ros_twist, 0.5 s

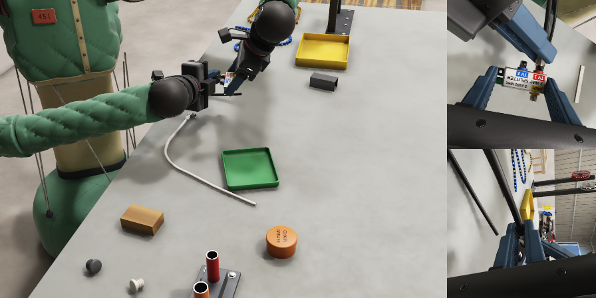R 617 346 96, -68 70 -22, -21 10 97, 10. L 656 377 99, -44 -34 -83, -86 42 28, 62. Camera 1733 27 700, -78 23 -58, 31 95 -3

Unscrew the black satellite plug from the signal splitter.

right_twist: {linear: {x: -0.003, y: 0.001, z: 0.002}, angular: {x: -0.38, y: -0.82, z: -0.01}}
right_gripper: {position: 0.000}
left_twist: {linear: {x: 0.000, y: 0.000, z: 0.000}, angular: {x: 0.00, y: 0.00, z: 0.00}}
left_gripper: {position: 0.053}
